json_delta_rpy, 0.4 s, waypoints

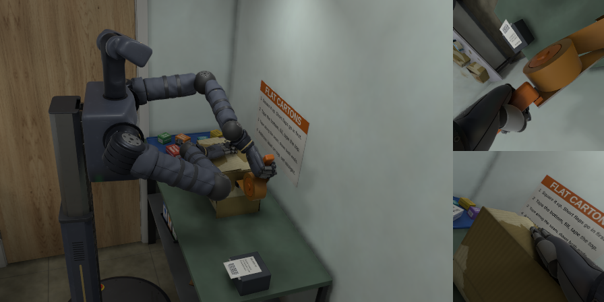R 464 185 176, 38 22 -90, 78 44 44, 28, tips 51 105 74, 27 143 97, 4 153 102, -18 145 98, -40 123 85. L 607 -137 336, 97 -6 -25, 22 72 66, 0, tips 16 -59 108, 20 -39 79, 5 -34 76, -8 -27 74, -18 -28 73. Base. Camera 71 -1348 1153, 23 83 -50, 97 -22 8

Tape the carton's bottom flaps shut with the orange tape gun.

{"right": {"position": {"x": -0.9, "y": -3.3, "z": -11.3}, "rotation": {"roll": -1.1, "pitch": 2.4, "yaw": -0.8}, "grip": 0.13, "thumb": {"thumb_x": -2.3, "thumb_y": -0.3, "thumb_z": 1.1}, "index": {"index_x": -1.1, "index_y": -2.7, "index_z": 3.7}, "middle": {"middle_x": -2.1, "middle_y": -11.7, "middle_z": 11.4}, "ring": {"ring_x": 0.0, "ring_y": -4.4, "ring_z": 5.1}, "little": {"little_x": -0.4, "little_y": 0.1, "little_z": -0.5}}, "left": {"position": {"x": -1.2, "y": 22.0, "z": 4.5}, "rotation": {"roll": 6.3, "pitch": 1.5, "yaw": -0.8}, "thumb": {"thumb_x": 1.1, "thumb_y": -18.2, "thumb_z": -13.3}, "index": {"index_x": -0.5, "index_y": 2.9, "index_z": -7.5}, "middle": {"middle_x": 0.5, "middle_y": 1.3, "middle_z": -5.4}, "ring": {"ring_x": -0.4, "ring_y": -0.2, "ring_z": -3.1}, "little": {"little_x": 2.4, "little_y": 0.2, "little_z": -3.1}}}
